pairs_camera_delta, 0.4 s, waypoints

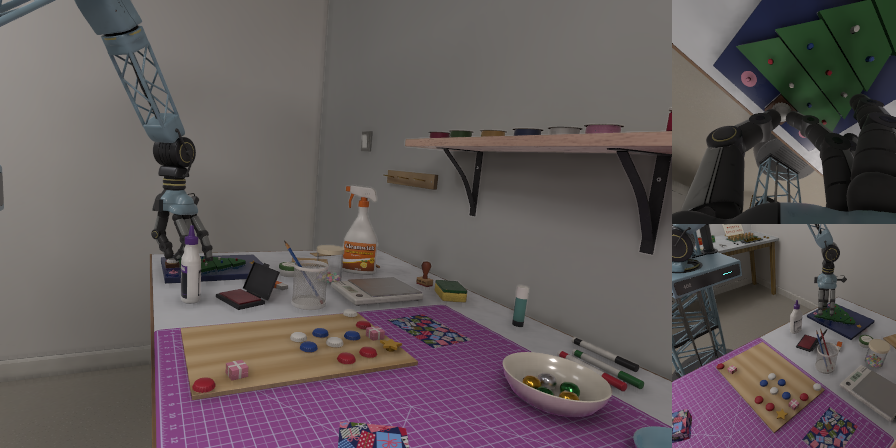R -454 78 1180, -7 99 15, 93 11 -34, 6, tips 0 -16 176, 30 94 176, 0 13 178, -30 102 174. Camera 344, 7 -99 -15

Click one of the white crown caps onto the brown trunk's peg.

position x=-1 y=+20 z=+2 rotation rx=-0.3 ry=-0.5 rz=+0.1 grip=-6 thumb thumb_x=+0 thumb_y=+12 thumb_z=-5 middle middle_x=+0 middle_y=-18 middle_z=-9 ring ring_x=+0 ring_y=+6 ring_z=-4
